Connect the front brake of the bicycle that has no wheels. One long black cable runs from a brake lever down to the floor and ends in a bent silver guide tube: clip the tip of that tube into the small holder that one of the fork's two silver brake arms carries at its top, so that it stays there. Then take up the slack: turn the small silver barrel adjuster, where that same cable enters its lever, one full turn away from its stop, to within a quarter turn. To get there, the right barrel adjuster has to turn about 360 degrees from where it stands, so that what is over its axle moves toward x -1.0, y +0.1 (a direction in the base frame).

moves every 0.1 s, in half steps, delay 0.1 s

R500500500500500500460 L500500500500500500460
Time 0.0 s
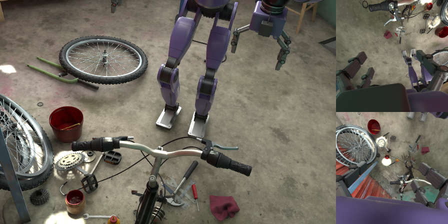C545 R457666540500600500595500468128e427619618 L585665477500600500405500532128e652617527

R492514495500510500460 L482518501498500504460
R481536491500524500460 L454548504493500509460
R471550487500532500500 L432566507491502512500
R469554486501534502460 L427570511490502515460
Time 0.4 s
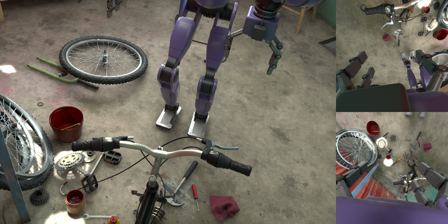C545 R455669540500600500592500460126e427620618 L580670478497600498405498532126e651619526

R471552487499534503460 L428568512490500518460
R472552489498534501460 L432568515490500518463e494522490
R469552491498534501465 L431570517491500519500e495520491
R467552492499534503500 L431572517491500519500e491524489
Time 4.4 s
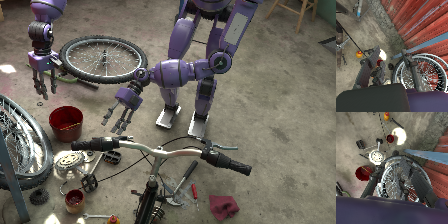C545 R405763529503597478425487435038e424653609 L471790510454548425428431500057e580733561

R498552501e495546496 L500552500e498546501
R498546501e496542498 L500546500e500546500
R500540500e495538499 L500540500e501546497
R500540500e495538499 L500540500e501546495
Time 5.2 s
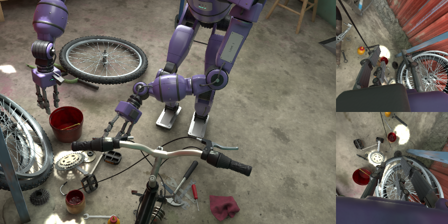C545 R405782529503598479425488435038e422672608 L471810510454549426428431500057e580754559

R500538500e494536501 L500538500e503550494
R500540500e494538501 L500540500e503550494
R502540499e493538500 L500540500e503550494
R499540498e494536501 L500540500e502550492
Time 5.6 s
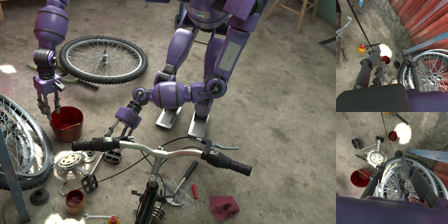C545 R405791529503598479425488435038e420680608 L471819511454549426428431500057e581765558

R499540498e494538501 L500540500e502550492
R500540500e494538501 L500540500e503550494
R498536501e494536501 L499538498e503550494
R500536500e494536501 L499536498e502550492
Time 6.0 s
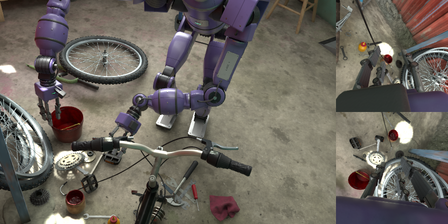C545 R405800529503598479425488435038e419689608 L471828510454549426428431500057e581776556

R502540499e496538500 L500538500e503550494
R499540498e496536500 L500540500e501548495
R499538498e496536500 L499536498e501546495
R499536498497500499500e496534500 L499536498e501544495
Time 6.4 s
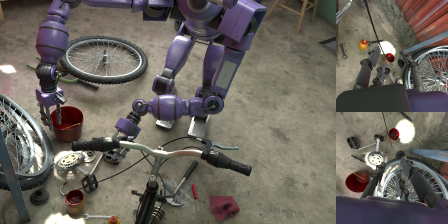C545 R405809528503598478425488435038e418697608 L471836510454549426428431500057e582787555

R500538500e496534500 L499538498e500542496
R501538502500500500500e496532498 L499536498498500501500e500540496
R500536500e496532498 L499536498e500538496
R499534498e496532498 L500536500e500536496
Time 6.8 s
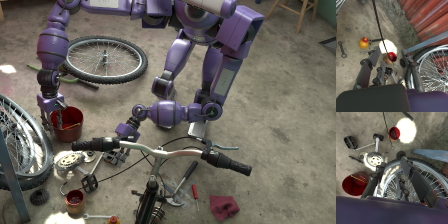C545 R405817528503597478425488435038e417704607 L471844510454548425428431500057e582796554

R500534500e498530497 L500534500e500532496
R501530502e499526498 L502530499e501528497
R500524500e499520498 L502526499e499522498
R500518500e499514498 L501518502e498514501
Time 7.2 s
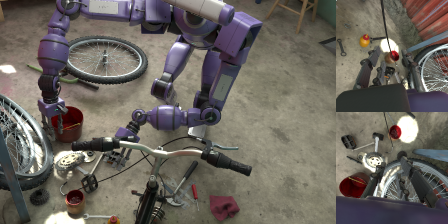C545 R405824528503597478425488435038e417711607 L471851510454548425428431500057e582803553

R500510500 L499510503e498506501
hold
R500502500
hold
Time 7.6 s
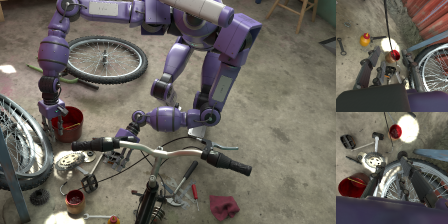C545 R405826528503597478425488435038e416713607 L471853510454548425428431500057e582805553

hold
L495506491499500498495
L489512478499500498482
L479522461499502498500
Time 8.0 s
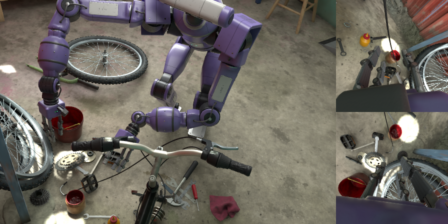C545 R405826528503597478425488435038e416713606 L470854509454548425428431500057e581805553

L470532450498502497472
L467534445498502497500e448476482
L470532450498502497479e447474480
L477526458
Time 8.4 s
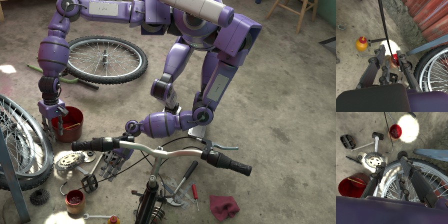C545 R405826528503597478425488435038e416713606 L464860498454547425426433503026e572801550

L480520470
L488514479
L492508486
hold
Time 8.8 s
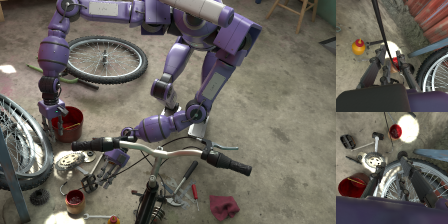C545 R405826528503597478425488435038e416713606 L460864492454547425426433503024e563797548

hold
L500500500500500500476
hold
hold
hold
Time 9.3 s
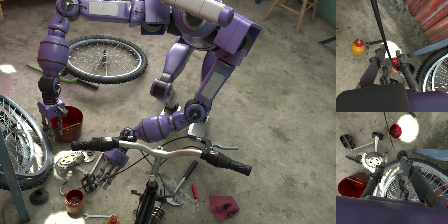C545 R405826528503597478425488435038e416713606 L460865491454547425426433503024e562797548

hold
hold
hold
hold
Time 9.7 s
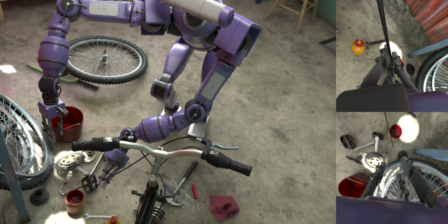C545 R405826528503597478425488435038e416713606 L460865491454547425426433503001e562797548

hold
hold
hold
L497496499501498502500
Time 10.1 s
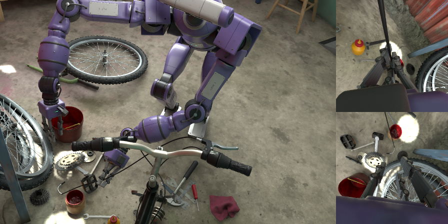C545 R405826528503597478425488435038e416713606 L460865491454547425426433503000e562797548

L494490497502494503500
R498506504501502502500 L485482495502488508500
R492514507504502502500 L481474495502484511500
R488530514510504506500 L475466505504488511500
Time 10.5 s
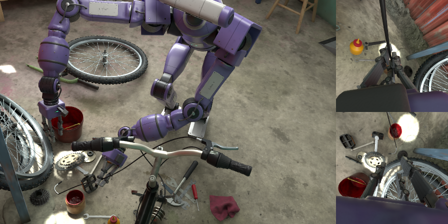C545 R405826529503597478425487435038e416713606 L458863490456547423428431499000e560796549

R482542520514508508500 L472464516505496513500
R479552524515508510500 L466460529505504513500
R477554528518510510500 L467458538507510512500
R477556528519510512500 L469458542508514514500e524510493
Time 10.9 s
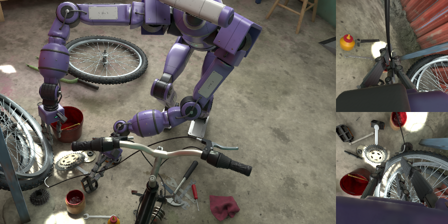C545 R400837533496599489422490438038e417718602 L451854495454546424435424493000e557795551

R478554525519510512500 L471462545505516513500e524508490
R478556525518508510500 L482468552503516510500
R477554528518508510500 L496474556504516507500
R478550525516508511500e512536461 L509482558503516505500
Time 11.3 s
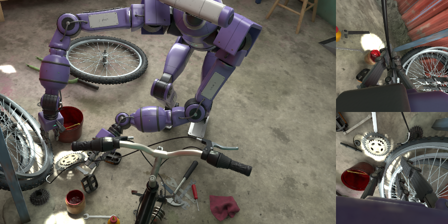C545 R395849539488599504419492443038e418726595 L446846506442546432440420497000e562797550

R483546522515508510500 L513488553500514504500
R488532514511506507500 L512494540499510503500
R492520510 L508496525501506502500
R496508505502502503500 L504498511
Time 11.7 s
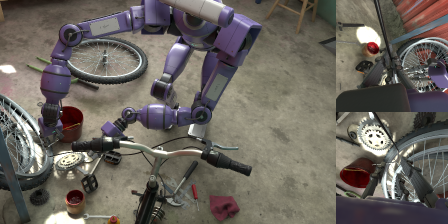C545 R392857543483598514416493446038e421734588 L448844515436545438442418501000e570801551

hold
R500500500500500500500
Le499496491
hold
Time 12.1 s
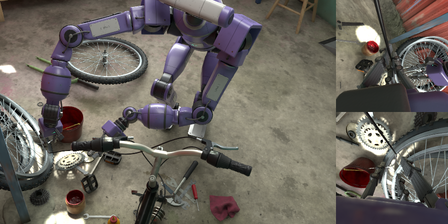C545 R391858544482597515416492447038e421735587 L448844517435545439443418501000e571802552

hold
hold
hold
hold
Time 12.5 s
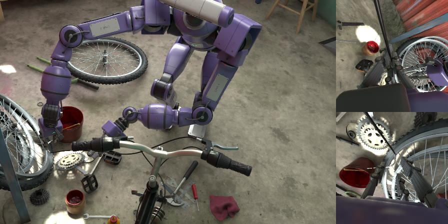C545 R391858544482597515416492447038e421735587 L448844517435545439443418501000e571801551

hold
hold
hold
hold
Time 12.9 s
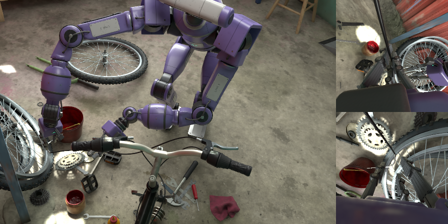C545 R391858544482597515416492447038e421735587 L448844517435545439443418501000e571801551

hold
hold
hold
hold
R497508499501500502500
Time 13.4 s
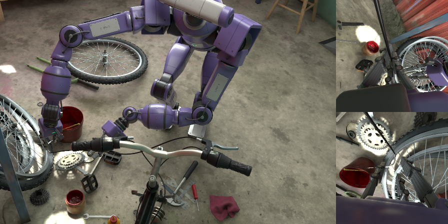C545 R391858544482597515416492447038e421735587 L448844517435545439443418501000e571801551

R494520501500500504496
R489536502499500505500
R485548502498500508491
R485550502498500508500
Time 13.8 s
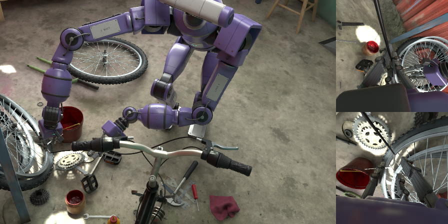C545 R390861544480597515416491447038e422738585 L448844517435545439443418501000e571801551

R489546504499498505486
R489538504
R490532503499500503500
R495522503
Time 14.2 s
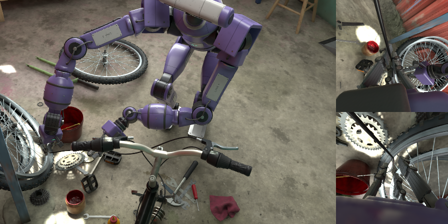C545 R387873545476596514417486446024e425747583 L448844517435545439443418501000e571801551

R498512501
hold
R498502501
R498500501500500500476
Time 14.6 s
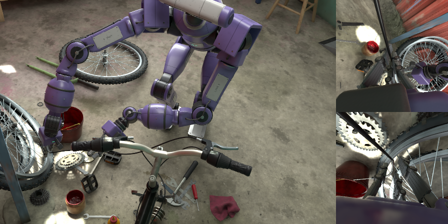C545 R386876545475596514417486447024e427750582 L448844517435545439443418501000e571801551

hold
hold
hold
hold
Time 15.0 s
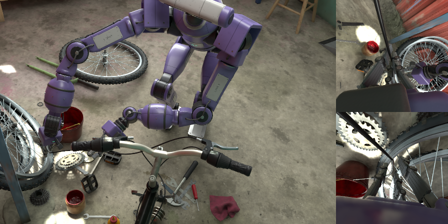C545 R386876545475596514417486447024e427750582 L448844517435545439443418501000e571801551

hold
hold
hold
hold
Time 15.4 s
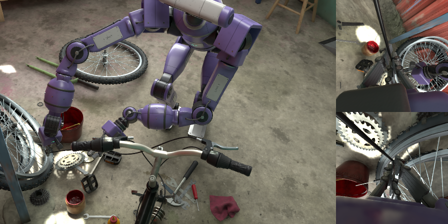C545 R386876545475596514417486447001e427750582 L448844517435545439443418501000e571801551

hold
L500500500500500500536
hold
hold
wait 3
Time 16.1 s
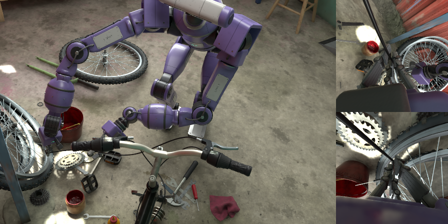C545 R386876545475596514417486447000e427751582 L448844517435545439443418501012e571801551

L500500500
hold
L506496506500500500520
L519488517
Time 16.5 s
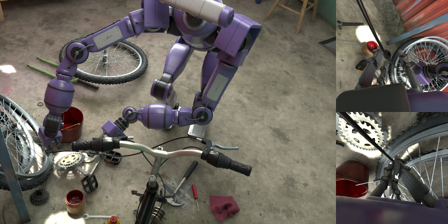C545 R386876545475596514417486447000e427751582 L448844517435545439443418501038e571801551

L534478531
L545470541
L553458543506500499517e551514504
L562444542516498495500e551508495
